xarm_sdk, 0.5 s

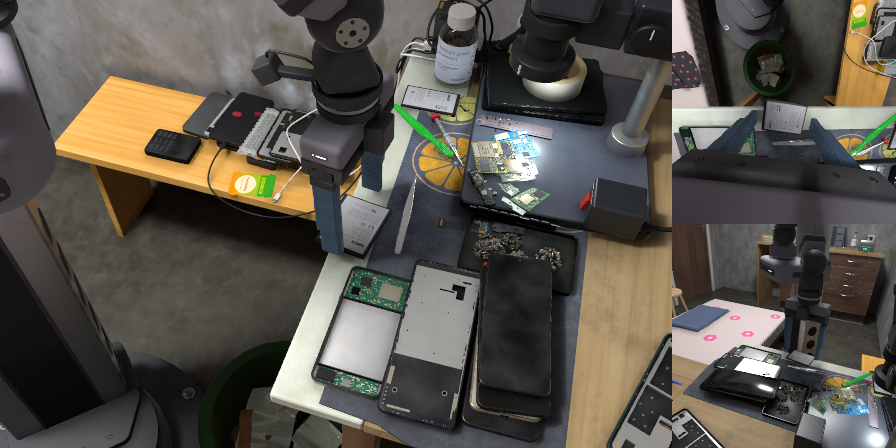R 191 460 28, 3 4 -100, -60 80 1, 97. Camera 651 209 656, -56 28 -78, 45 89 0
arm.set_servo_cartesian([191.1, 460.3, 27.9, 179.2, 2.5, -143.4])
arm.set_gripper_position(643)

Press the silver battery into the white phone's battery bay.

arm.set_servo_cartesian([191.6, 460.9, 12.7, 179.5, 1.7, -143.6])
